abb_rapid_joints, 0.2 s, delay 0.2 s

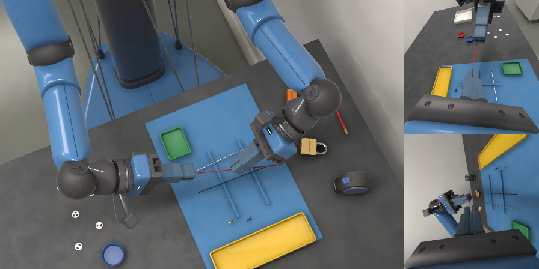R joints 6 3 105 68 -91 -167, 491 -54 1018, 21 91 -37, 2 -38 -93, 5. L joints 2 9 102 53 -96 88, 513 51 993, 14 -79 -59, -94 8 -32, 1. Torso joints 735. Base. Camera 788 -152 2153, -30 13 -95, 39 92 0
T_ROB_R: MoveAbsJ [6.4,2.5,105.3,67.5,-90.7,-166.8], vmax, fine, tool0;
T_ROB_R: g_MoveTo 4.7;
T_ROB_L: MoveAbsJ [1.7,9.0,102.0,53.4,-96.2,87.9], vmax, fine, tool0;
T_ROB_L: g_MoveTo 0.6;
Set_torso [734.6];
Set_base [0.0,0.0,0.0];

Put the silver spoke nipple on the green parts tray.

T_ROB_R: MoveAbsJ [-0.3,-4.7,117.5,47.4,-90.5,-159.4], vmax, fine, tool0;
T_ROB_R: g_MoveTo 0.0;
T_ROB_L: MoveAbsJ [-0.1,14.2,94.6,48.1,-95.3,89.7], vmax, fine, tool0;
T_ROB_L: g_MoveTo 0.0;
